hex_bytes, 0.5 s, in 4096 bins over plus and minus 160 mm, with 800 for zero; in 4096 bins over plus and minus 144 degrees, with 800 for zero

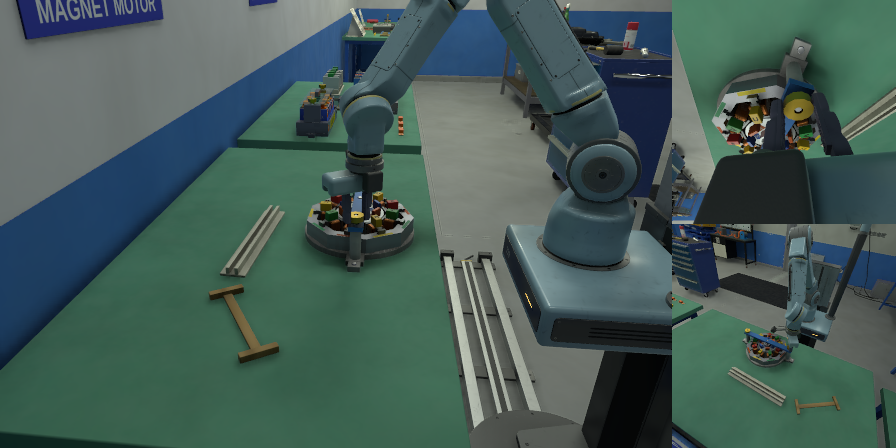R 54 393 880, 0 100 0, -91 0 -42, 28. Base. Camera 498, 0 43 90, 100 -1 0

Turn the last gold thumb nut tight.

89C8547F5800803B6CFFF800800800
